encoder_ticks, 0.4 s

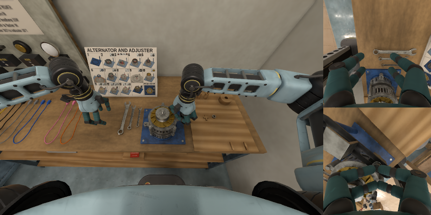R joints 91 38 -95 117 -90 85 38, 387 -87 134, -2 2 -100, -75 -66 0, 3, tips 19 -10 108, 19 9 108, -19 6 108, -19 -5 108. L joints 108 72 -108 128 -86 86 54, 378 259 164, 1 0 -100, 100 0 1, 55, tips 19 35 132, 19 -36 131, -19 -35 131, -19 35 131. Torso joints 740. Base. Head 0 54. Camera 125 1 578, 58 0 -81, 0 -100 0
3081,2484,970,3380,1022,3013,2476,3,19,-10,108,19,9,108,-19,6,108,-19,-5,108,3276,2873,824,3503,1065,3029,2665,55,19,35,132,19,-36,131,-19,-35,131,-19,35,131,740,0,0,2048,2049,2667

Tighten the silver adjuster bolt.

3076,2481,972,3371,1018,3006,2590,0,19,-6,105,19,0,101,-19,-3,101,-19,3,101,3275,2871,824,3500,1066,3028,2664,55,19,36,131,19,-35,131,-19,-35,131,-19,34,131,740,0,0,2048,2048,2667
